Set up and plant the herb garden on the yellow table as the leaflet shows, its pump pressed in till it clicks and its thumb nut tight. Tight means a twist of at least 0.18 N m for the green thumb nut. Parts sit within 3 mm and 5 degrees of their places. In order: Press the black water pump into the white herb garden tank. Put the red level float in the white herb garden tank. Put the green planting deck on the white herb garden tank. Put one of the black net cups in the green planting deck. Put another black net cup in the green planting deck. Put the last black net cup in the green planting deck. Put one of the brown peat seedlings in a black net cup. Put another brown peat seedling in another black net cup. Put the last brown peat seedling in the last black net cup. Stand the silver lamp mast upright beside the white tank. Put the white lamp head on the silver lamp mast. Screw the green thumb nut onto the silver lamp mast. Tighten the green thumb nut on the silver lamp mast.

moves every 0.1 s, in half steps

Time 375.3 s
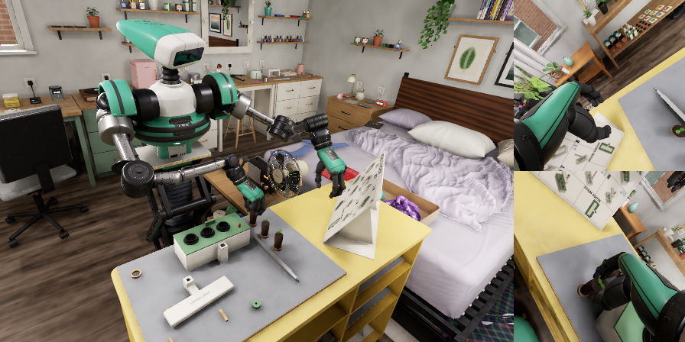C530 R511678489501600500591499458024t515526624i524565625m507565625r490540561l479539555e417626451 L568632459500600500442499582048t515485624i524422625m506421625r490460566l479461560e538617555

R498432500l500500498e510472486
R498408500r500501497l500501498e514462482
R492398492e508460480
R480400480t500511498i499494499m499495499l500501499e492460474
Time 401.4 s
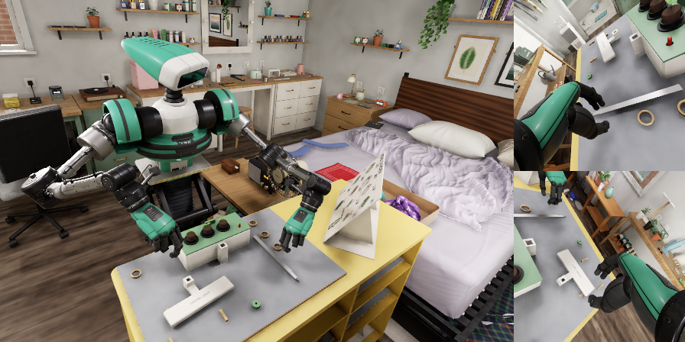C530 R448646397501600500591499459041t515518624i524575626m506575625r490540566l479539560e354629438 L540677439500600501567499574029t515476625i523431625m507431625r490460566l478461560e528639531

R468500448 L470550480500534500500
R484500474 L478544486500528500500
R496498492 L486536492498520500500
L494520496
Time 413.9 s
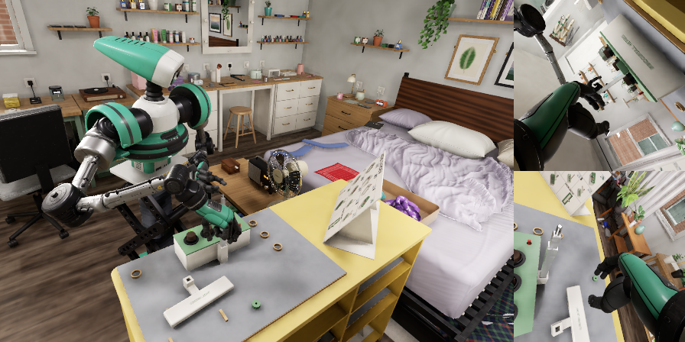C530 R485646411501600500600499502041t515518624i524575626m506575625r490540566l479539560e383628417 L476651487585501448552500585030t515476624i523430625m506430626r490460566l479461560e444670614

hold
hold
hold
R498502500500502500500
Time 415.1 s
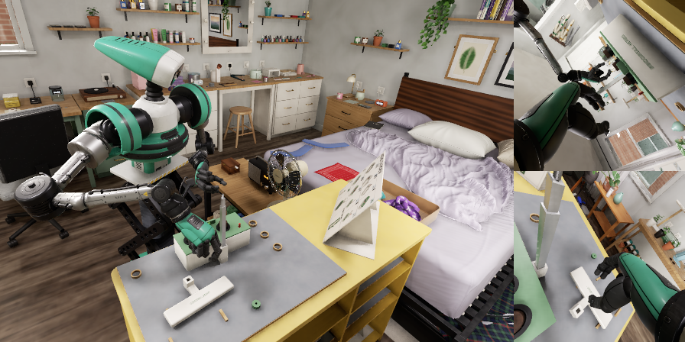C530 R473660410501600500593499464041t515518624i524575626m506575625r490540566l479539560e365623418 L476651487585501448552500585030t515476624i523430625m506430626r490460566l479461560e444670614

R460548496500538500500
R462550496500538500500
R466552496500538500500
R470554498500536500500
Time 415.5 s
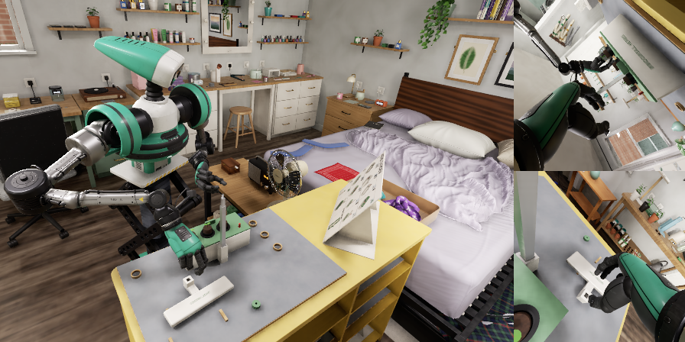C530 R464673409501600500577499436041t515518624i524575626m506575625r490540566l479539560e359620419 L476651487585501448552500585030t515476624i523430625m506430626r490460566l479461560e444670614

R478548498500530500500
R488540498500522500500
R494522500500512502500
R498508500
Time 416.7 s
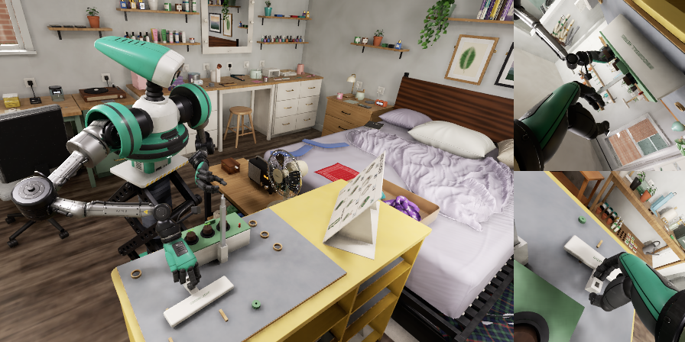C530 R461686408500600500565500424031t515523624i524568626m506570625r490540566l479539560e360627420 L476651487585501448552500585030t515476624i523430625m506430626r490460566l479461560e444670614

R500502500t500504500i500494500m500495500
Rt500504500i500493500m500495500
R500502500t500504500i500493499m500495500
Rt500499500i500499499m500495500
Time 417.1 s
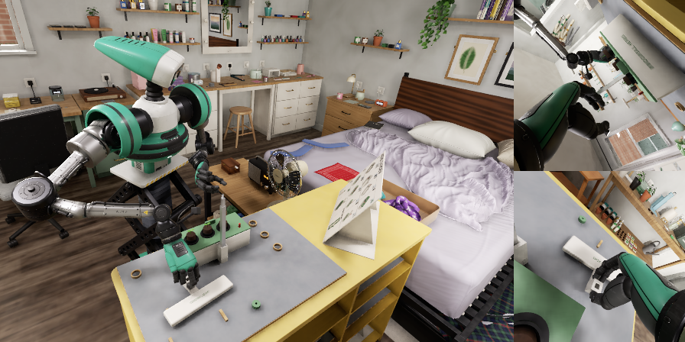C530 R461687408500600500565500424022t515526625i524562626m506564625r490540566l479539560e360627421 L476651487585501448552500585030t515476624i523430625m506430626r490460566l479461560e444670614

Rm500495500
Rt500503500i499497500m500500499
Rt501514497i499493499m500497498r500500499l500500498
Rt502524493i498488497m500493496r500500497
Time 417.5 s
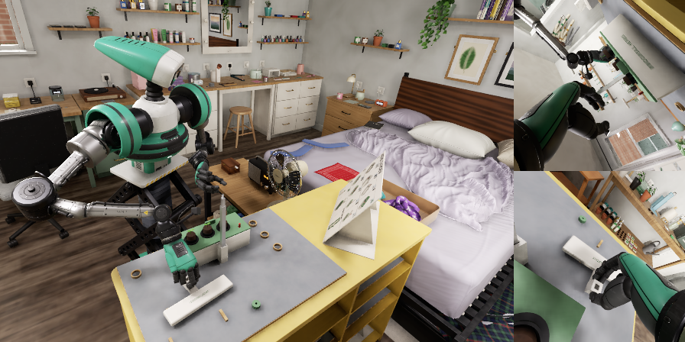C530 R461687408500600500565500424021t515526625i524561626m506562625r490540566l479539560e360627421 L476651487585501448552500585030t515476624i523430625m506430626r490460566l479461560e444670614

R500496500t503529490i497486495m499489495l501500497
R500472500500494500500t503527491r500500497l501501497
R500444500500488500500i497485494m499488495r500500497
R500416500500480500500i498484494l501500498
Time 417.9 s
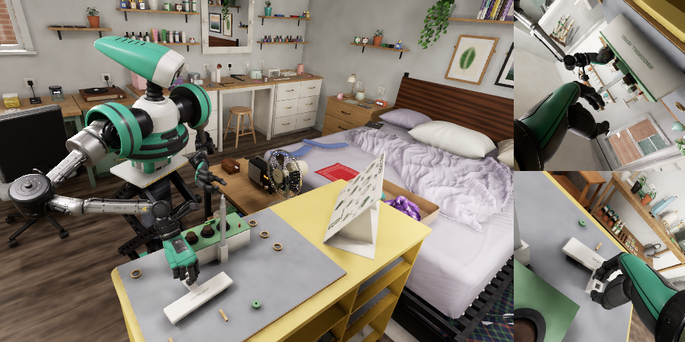C530 R461681408500600500569500427018t514528624i523561626m505562625r490540562l479540556e359623420 L476651487585501448552500585030t515476624i523430625m506430626r490460566l479461560e444670614

R498396502500470500500r500500497l500500498
R498388500502466500500
R500388500502466500500r500501497l500500498
R500388500502466500500
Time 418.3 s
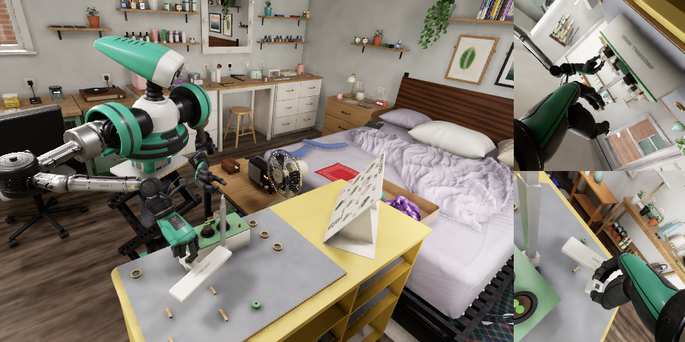C530 R461658409500600500584500445018t514528624i524561626m506562625r490541559l479540554e355605418 L476651487585501448552500585030t515476624i523430625m506430626r490460566l479461560e444670614

R500390500502466500500r500501498l500501498
R500390498502466498500
R500388498502464498500
R500388498500464500500t504526491r499501499l500501499e534576484
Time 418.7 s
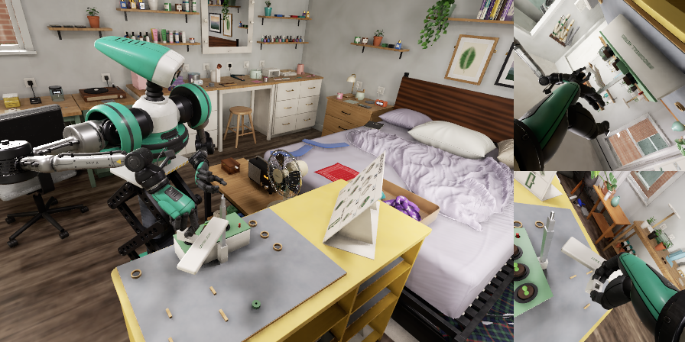C530 R461637409500600500594500465018t514528624i524561626m506562625r490541557l478541552e354599419 L476651487585501448552500585030t515476624i523430625m506430626r490460566l479461560e444670614

R498392502500464500500e562596478
R496398508502464500500e574564480
R492406514502462502500
R486416522500462502500
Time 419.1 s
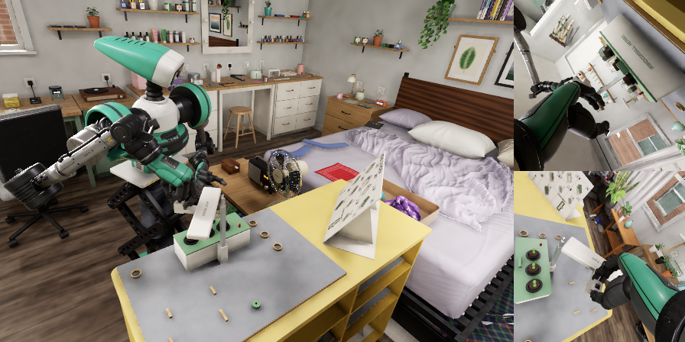C530 R459615410501600501600499492018t514528624i524561626m506562625r490542556l478542551e367613415 L476651487585501448552500585030t515476624i523430625m506430626r490460566l479461560e444670614

R482428530500462500500
R478440538500462500500
R472454542502462500500e516486496
R468468548502464500500e494480498
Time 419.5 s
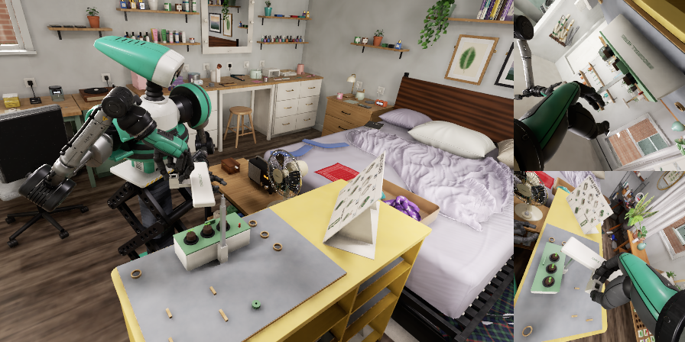C530 R454599418501600500597499524018t514528624i524561626m506562625r490542556l478542551e375612414 L476651487585501448552500585030t515476624i523430625m506430626r490460566l479461560e444670614

R464478556502464502500e488486500
R460486562502462502500e482490502
R458492566502462500500e462482506
R458500568502464500500
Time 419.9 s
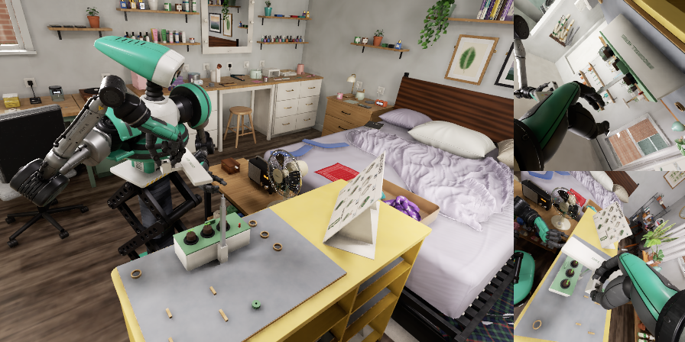C530 R446596431500600500587500550018t514528624i524561626m506562625r490542556l478542551e370608414 L476651487585501448552500585030t515476624i523430625m506430626r490460566l479461560e444670614

R462500564504464500500
R472500558504462500500
R482500550502462502500
R492500542502462502500
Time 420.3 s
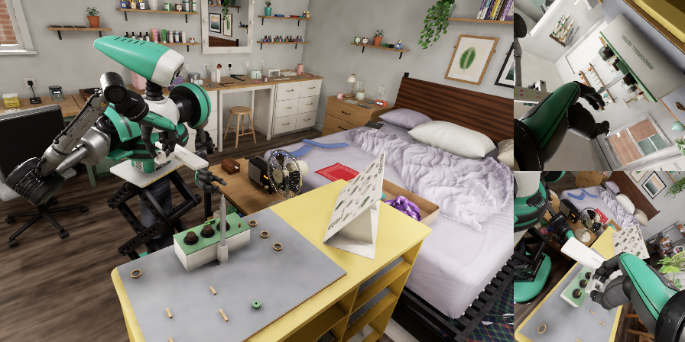C530 R439596444500600501569499572018t514528624i524561626m506562625r490542556l478542551e370609414 L476651487585501448552500585030t515476624i523430625m506430626r490460566l479461560e444669614

R500500536502462500500
R510500528502462500500e544502494
R518500522502464502500e542496494
R528498514502464500500e552492496
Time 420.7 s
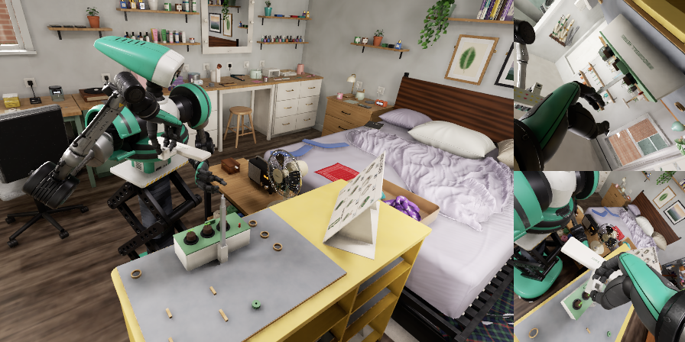C530 R441596450499600501546499589018t514528624i524561626m506562625r490542556l478542551e380610413 L476651487585501448552500585030t515476624i523430625m506430626r490460566l479461560e444670614

R538498504502462500500e554488498
R550498496502462500500e556482500
R558500490502464500500e562478504
R566498484502464500500e566474508
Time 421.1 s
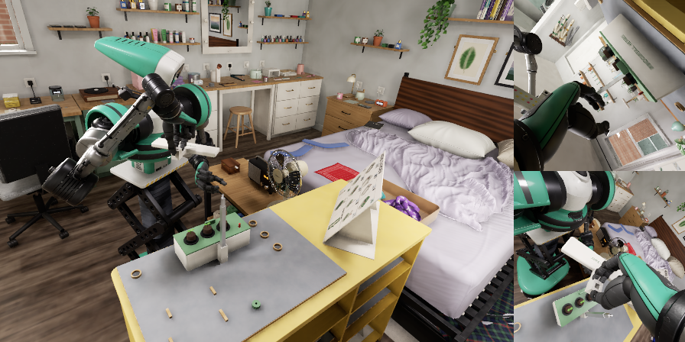C530 R449596450499600502523499597018t514528624i524561626m506562625r490542556l478542551e393607413 L476651487585501448552500585030t515476624i523430625m506430626r490460566l479461560e444670614

R572498478500464498500t505526491i497483493r500501499e568468512
R574502476500462498500e562452516
R574506476500462500500e546426518
R570510478500464500500e538412522
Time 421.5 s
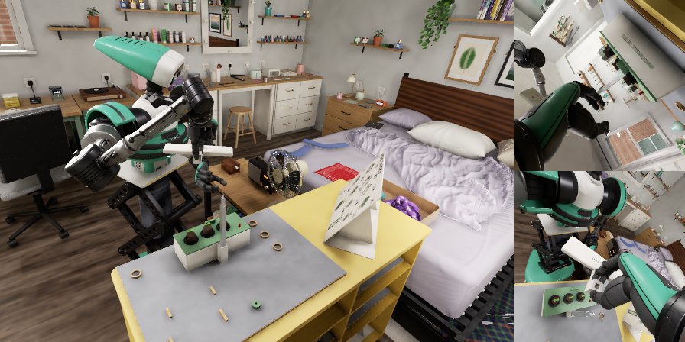C530 R467597446498600502491498600018t515528624i524560626m506561625r490543556l478542551e406595417 L476651487585500448552500585030t515476624i523430625m506430626r490460566l479461560e444670614

R564520478502464500500e538416532 Le500500502
R558528480502462498500e540416540
R550546480500464498500e542436542
R538556484500466498500e540460536
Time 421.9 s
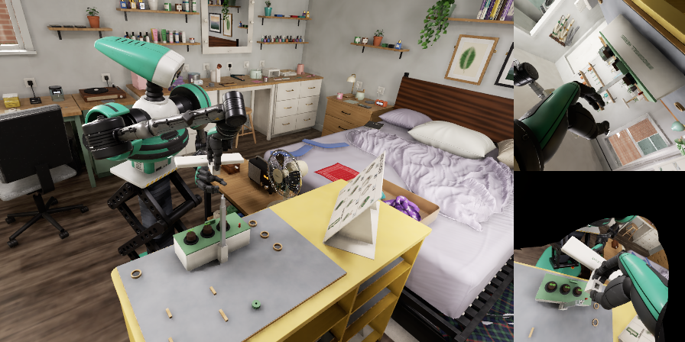C530 R480604441498600502464497593018t515528624i524560626m506561625r490543556l478542551e415579425 L476652487585501448552500585030t515476624i523430625m506430626r490460566l479461560e444670614

R528566488500466498500e536482528
R516566494500470498500e528506514
R506554498500478498500e516516502
R502532500500488500500e508512500
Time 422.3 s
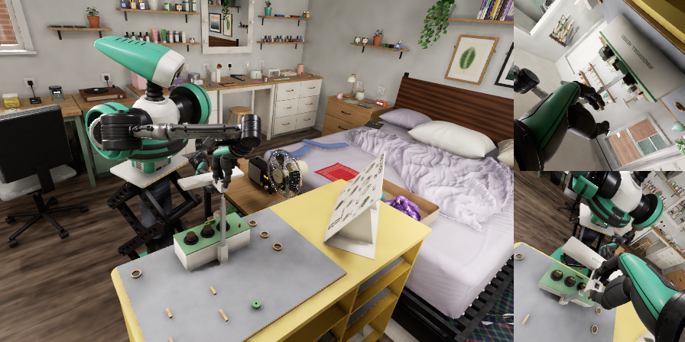C530 R485617440499600501445498583018t515528624i524560626m506561625r490543556l478542551e421579428 L476652487585501448552500585030t515476624i523430625m506430626r490460566l479461560e444670614

R500510500e504500502
Re500500500
hold
hold
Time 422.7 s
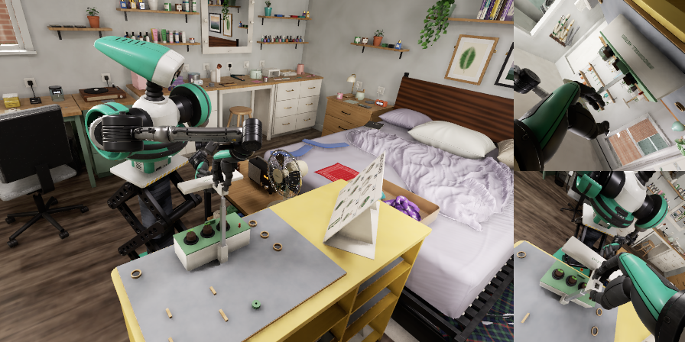C530 R485619440498600501443498582018t515528624i524560626m506561625r490543556l478542551e422579429 L476651487585501448552500585030t515476624i523430625m506430626r490460566l479461560e444670614

R498502504502502496500
R498506506504504494500
R496510504
R498516502
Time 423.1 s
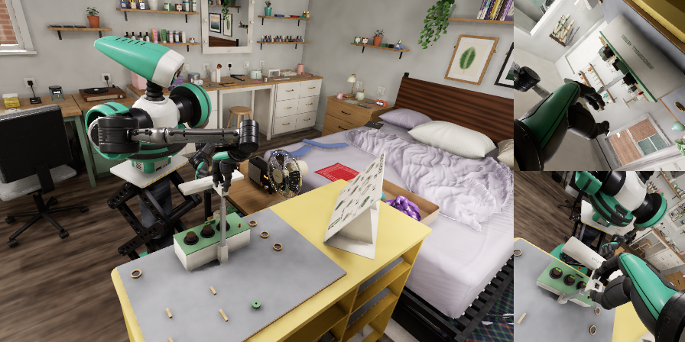C530 R484620441501600503445498583018t515528624i524560626m506561625r490543556l478542551e420580427 L476651487585501448552500585030t515476624i523430625m506430626r490460566l479461560e444670614

R500518500
R500516500
R500516500
R500516502t504526491m500489495
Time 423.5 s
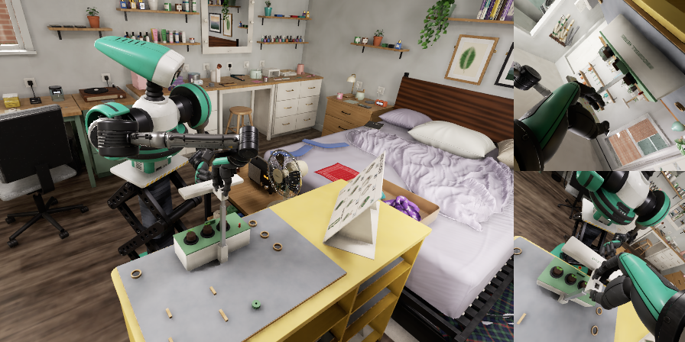C530 R484624441501600503445498583018t515528624i524560626m506561625r490543556l478542551e419581426 L476651487585501448552500585030t515476624i523430625m506430626r490460566l479461560e444670614

hold
hold
hold
R498512500
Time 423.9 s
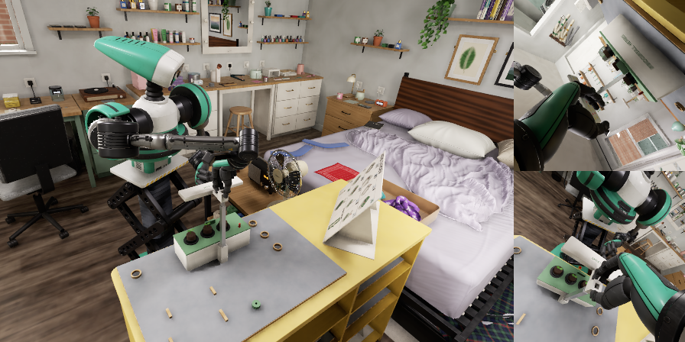C530 R485625441501600503445498583018t515528624i525560626m507561625r490543556l478542551e419582426 L476651487585501448552500585030t515476624i523430625m506430626r490460566l479461560e444670614

R498524500e496502498
R498526500
R500522500
R500514500
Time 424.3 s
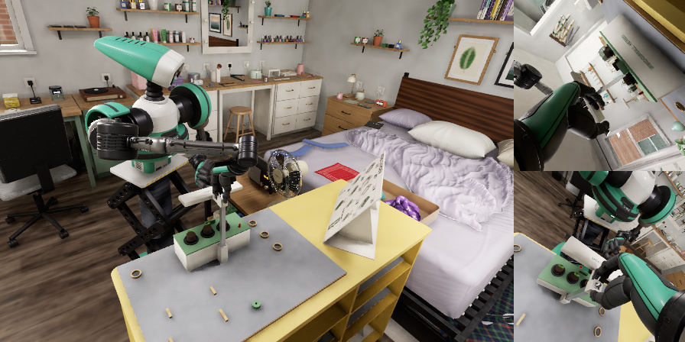C530 R484630441501600503445498583018t515528624i525560626m507561625r490543556l478542551e419583425 L476651487585501448552500585030t515476624i523430625m506430626r490460566l479461560e444670614

R498504500
R498504500
hold
R500504500500500500500t503520494i497487495m499492497
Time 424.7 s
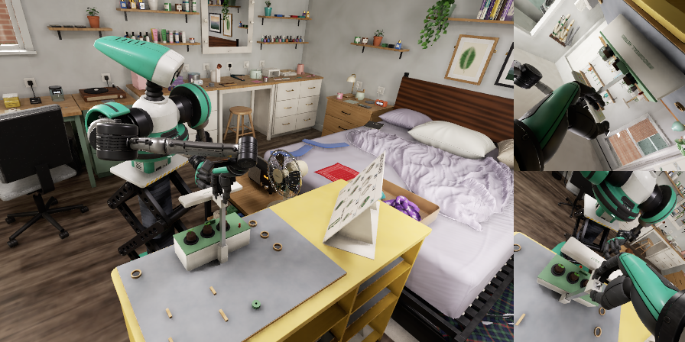C530 R484631441502600503445499583018t515528624i525560626m507561625r490543556l478542551e419583425 L476651487585501448552500585030t515476624i523430625m506430626r490460566l479461560e444670614

Rt501507499i499495499m500497499
Rt500499500i500501500m500501500
R500504498t500499500i500501500m500501500
Rt500499500i500502500m500502500
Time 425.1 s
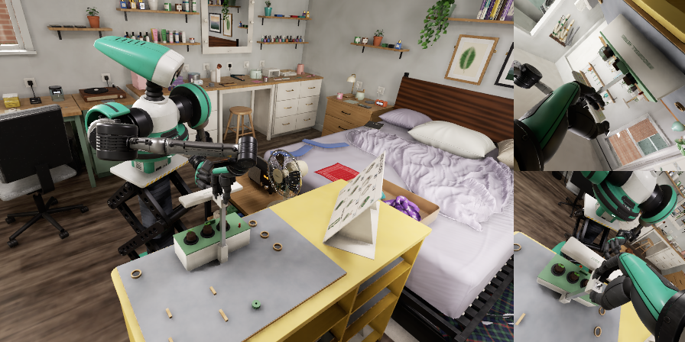C530 R484631441502600503445499583022t514525625i524562626m506563625r490543556l478542551e419583425 L476651487585501448552500585030t515476624i523430625m506430626r490460566l479461560e444670614

Rt500498500i500502500m500502500
Rt500495500i500507500m500506500r500499501l500499501
Rt501490500i500513499m500511500r500499502l500500503
Rt501493500m500510500r500498506l501498505
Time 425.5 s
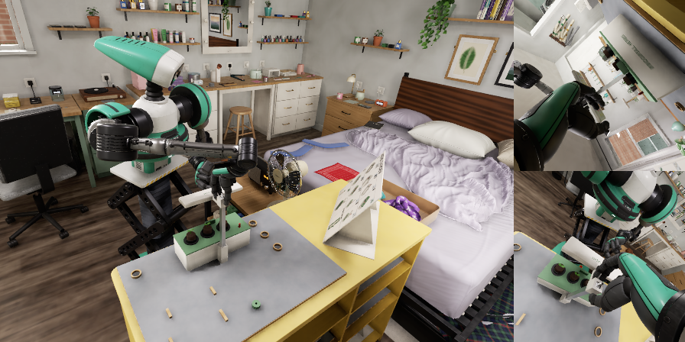C530 R484631441501600503445499583037t515519625i524571626m507571625r490542557l478541553e419583425 L476651487585501448552500585030t515476624i523430625m506430626r490460566l479461560e444670614

Rt500497500i499507500r500499504l500499503
Rr500498504l501497504
Rt500501500r500498503
Rr500499503l501499503
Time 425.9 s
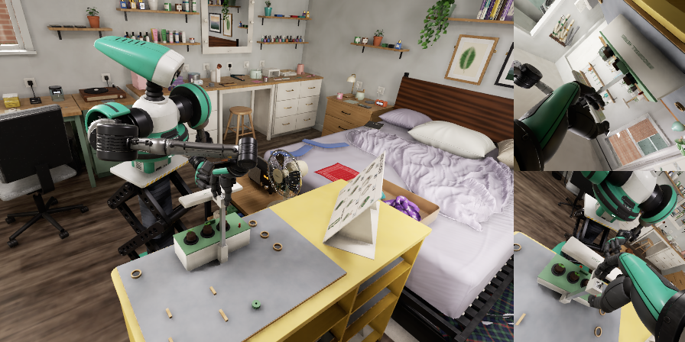C530 R484631441501600503445499583042t515518625i524576626m507575625r490540562l478538557e419583425 L476651487585501448552500585030t515476624i523430625m506430626r490460566l479461560e444670614

hold
R500494500r500500502
R500476500r500500502l500501501
R498454500t500501500i500498500r500501502
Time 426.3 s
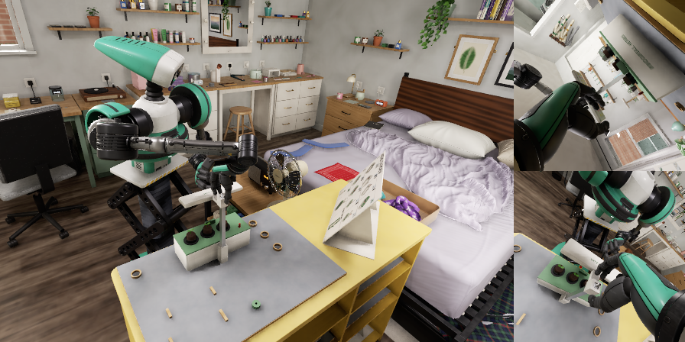C530 R484628441501600503445498583042t515518625i523576626m507575625r490539565l479539559e419583425 L476651487585501448552500585030t515476624i523430625m506430626r490460566l479461560e444670614

R494438492500510500500t500506499i500496499m500497499r500501500
R486432478500522500500t500501500i500498500m500499500r500501501e476472498
R472448454500530500500
R460472432500536500500t500498500i500501500
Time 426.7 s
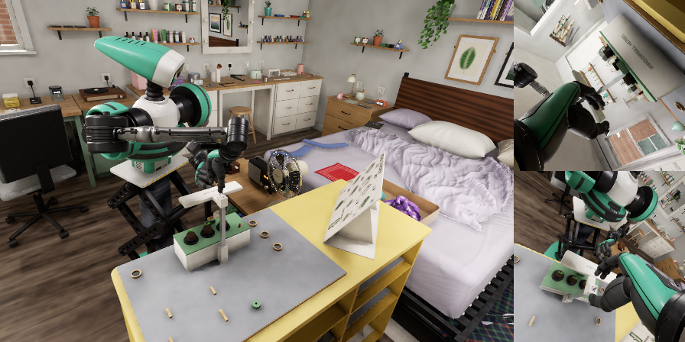C530 R480616434502600502460499592038t515520624i524573626m507574625r490540566l478539560e414578424 L476651488585501448552500585030t515476624i523430625m506430626r490460566l479461560e444670614

R452490420502538500500
R448496416502538502500e440508476
R450496416500536502500e446506482
R452496416500536500500e454508484
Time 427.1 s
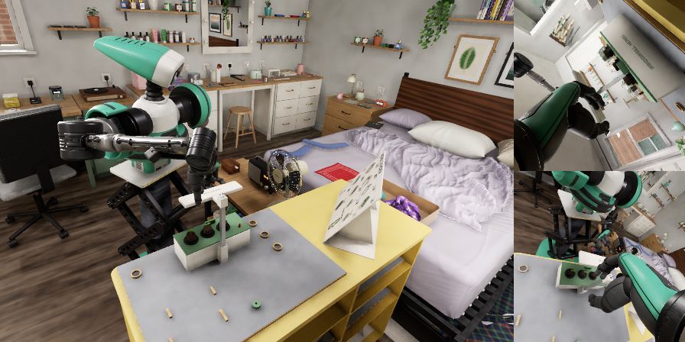C530 R469614415502600503487497599039t515520624i523574625m507574625r490540566l478539560e401580419 L476651487585501448552500585030t515476624i523430625m506430626r490460566l479461560e444670614

R460500420500538500500e460510488
R468500426498538502500e472508492
R482500436498536502500e486506496
R496500444500536500500e498504498
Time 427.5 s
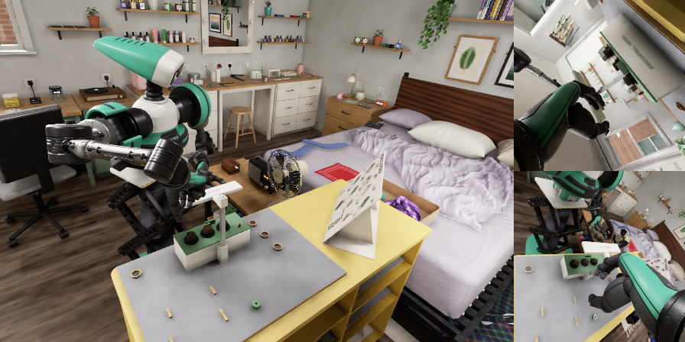C530 R463615399503600503516496599039t515520624i523574625m507574625r490540566l478539560e395582417 L476652487585501448552500585030t515476624i523430625m506430626r490460566l479461560e444670614

R510500454500538500500
R522498462498538502500
R536500472498536502500
R552500480498536500500
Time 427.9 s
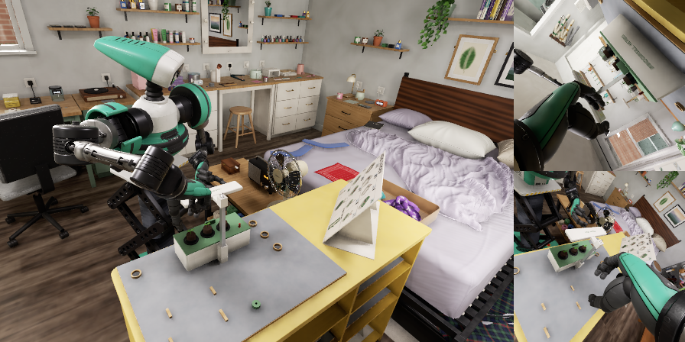C530 R469615392502600503543496590039t515520624i523574625m507574625r490540566l478539560e398583417 L476651487585501448552500585030t515476624i523430625m506430626r490460566l479461560e444670614

R566500488498538500500
R578498496498538500500
R588502504498538500500
R592506510498538498500e546512512
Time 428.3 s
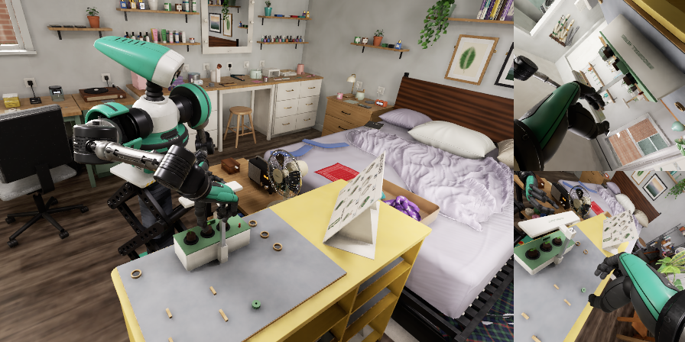C530 R484615391502600502564497577039t515520624i523574625m507574625r490540566l478539560e408583420 L476651487585501448552500585030t515476624i523430625m506430626r490460566l479461560e444670614

R590516512500538498500e540514512 Le500500500
R584528510500538500500
R574534510498536498500
R564554508498536498500
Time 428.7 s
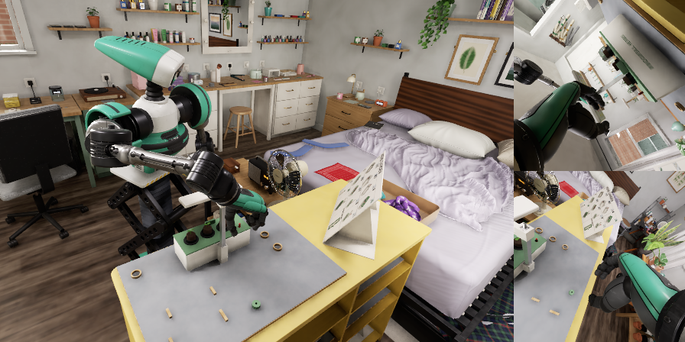C530 R502620393503600503583496556039t515520624i523574625m507574625r490540566l478539560e416586423 L476652487585501448552500585030t515476624i523430625m506430626r490460566l479461560e444670614

R554566506498538498500
R546582506498538500500
R534596506500536500500e486516490
R524604506500536498500
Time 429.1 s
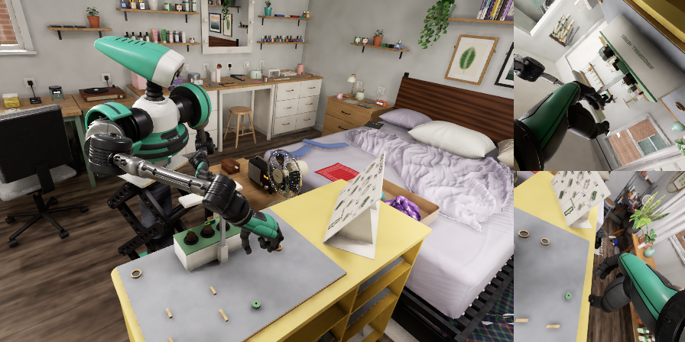C530 R513640394503600502596497527039t515519624i523574625m507574625r490540566l478539560e415590421 L476651487585501448552500585030t515476624i523430625m506430626r490460566l479461560e444670614

R512608504500534498500
R504610502500530500500
R502610502498528500500
R500612502498528500500
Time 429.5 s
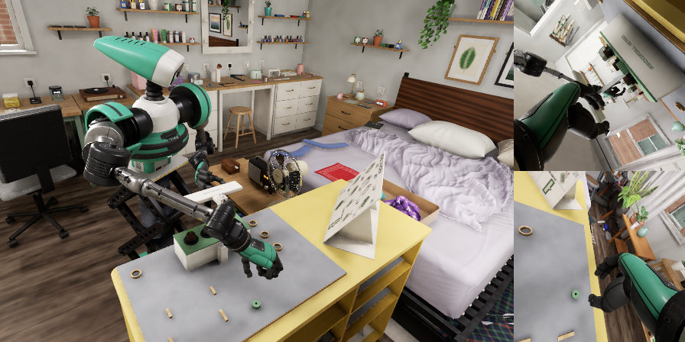C530 R515663394503600501600497504039t515519624i523574625m507574625r490540566l478539560e413596419 L476651487585501448552500585030t515476624i523430625m506430626r490460566l479461560e444670614

R500610502500528500500
R500606504500528500500
R500588504498522498500
R500564504498516498500
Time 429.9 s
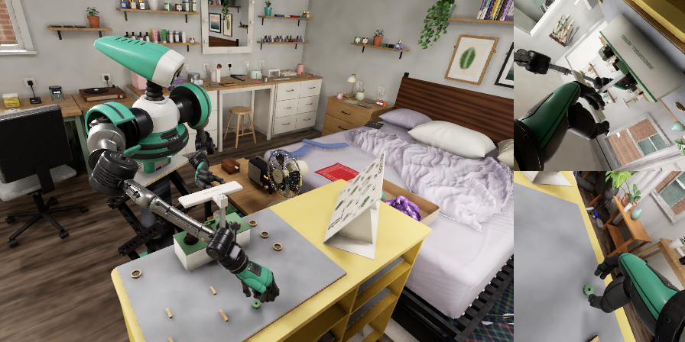C530 R515684395503600501599497486039t515519624i523574625m507574625r490540566l478539560e415603420 L476651487585501448552500585030t515476624i523430625m506430626r490460566l479461560e444670614

R500534502
hold
R500500500500500500500
hold
hold
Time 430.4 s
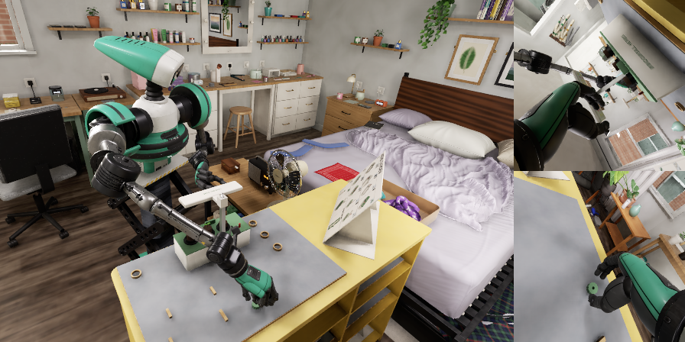C530 R515687395503600501599497484039t515519624i523574625m507574625r490540566l478539560e416605421 L476651487585501448552500585030t515476624i523430625m506430626r490460566l479461560e444670614

R496506498498502502500e498506498
R494512498496502504500t500503500i500498500m500497500e498510498
R496518498t500505500i500495500m500495500e502510502
R498520500m500495500
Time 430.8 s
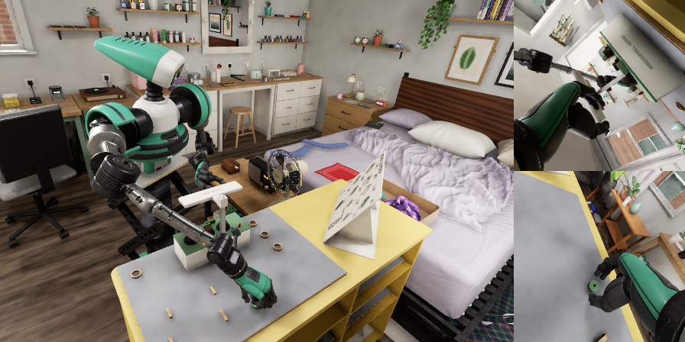C530 R514690394502600500599498483035t515522624i523572625m507572625r490540566l478539560e416607421 L476651487585501448552500585030t515476624i523430625m506430626r490460566l479461560e444670614

R500514500t500504500i500495500m500495500
R500506500t500503500i500495500m500495500
R500502500t500503500i500495500m500495500
Rt500503500i500495500m500495500
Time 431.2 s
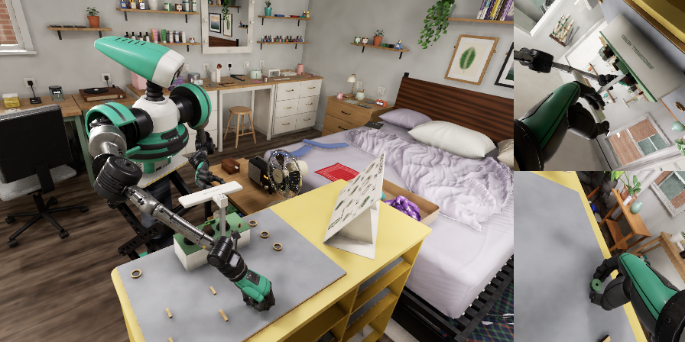C530 R514692394502600500599498483024t515526624i523565625m507565625r490540566l478539560e417608421 L476651487585501448552500585030t515476624i523430625m506430626r490460566l479461560e444670614

Rt500504500i500495500m500495500
R500500500t500504500i500495500m500495500
Rt500501500i500499500m500499500
Rt500507498i499497499m500497498r500500498l501500499
Rt501514496i499495498m499494497r500500497l501500497
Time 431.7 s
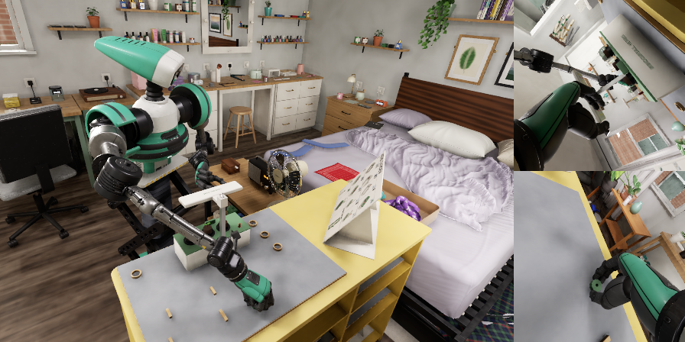C530 R514692394502600500599498483019t515528624i523562626m507562625r490540566l479539559e417608421 L476651487585501448552500585030t515476624i523430625m506430626r490460566l479461560e444670614

Rt501518495i499492497m499492496
R500496500t501516495r500500497
R500474500498498500500t501517495i499492497m500491496r500500497l500500498
R500446500498494500500m500491497l500500498
